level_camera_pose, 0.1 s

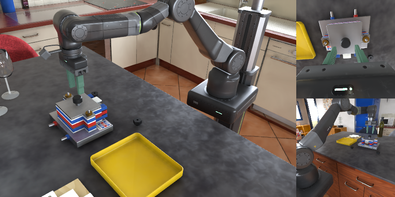R -236 460 791, 0 100 0, -67 0 74, 50. Base. Camera 628, 2 53 85, 100 -4 0
R441615448500600500433500574050 B500500500

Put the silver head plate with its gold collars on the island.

R441617448500600500433500574050
